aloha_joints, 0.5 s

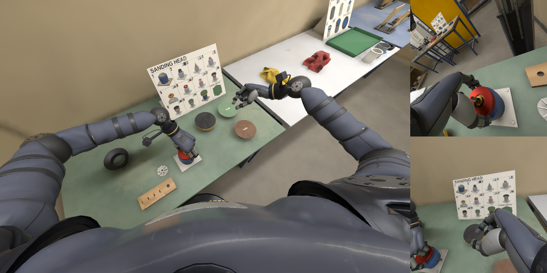R joints 22 58 -26 105 97 -51 18, 501 -202 243, -19 71 -68, 97 26 0, 5, tips 16 33 125, 16 62 125, 7 44 75, -10 40 66, -21 39 60. L joints 60 33 -89 98 98 -65 -75, 373 44 86, 0 0 -100, 65 76 0, 63, tips 16 -5 124, 24 -83 125, 7 -83 125, -10 -41 57, -21 -41 53. Torso joints 857. Base. Camera 115 -10 690, 48 -7 -87, -14 -99 0
[1.042, 0.568, -1.551, 1.702, 1.717, -1.133, -1.305, 0.65, 0.016, -0.005, 0.124, 0.024, -0.083, 0.125, 0.007, -0.083, 0.125, -0.010, -0.041, 0.057, -0.021, -0.041, 0.053, 0.389, 1.014, -0.455, 1.839, 1.690, -0.883, 0.310, 0.05, 0.016, 0.033, 0.125, 0.016, 0.062, 0.125, 0.007, 0.044, 0.075, -0.010, 0.040, 0.066, -0.021, 0.039, 0.060, 0.857, 0.000, 0.000, 0.000]

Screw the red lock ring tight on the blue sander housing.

[1.165, 0.272, -1.687, 1.477, 1.758, -1.631, -2.083, 0.50, 0.016, -0.028, 0.123, 0.023, -0.072, 0.125, 0.006, -0.072, 0.123, -0.011, -0.042, 0.057, -0.021, -0.042, 0.051, 0.389, 1.015, -0.453, 1.841, 1.691, -0.883, 0.311, 0.05, 0.016, 0.032, 0.125, 0.016, 0.062, 0.126, 0.007, 0.044, 0.075, -0.010, 0.041, 0.065, -0.021, 0.039, 0.060, 0.856, 0.000, 0.000, 0.000]
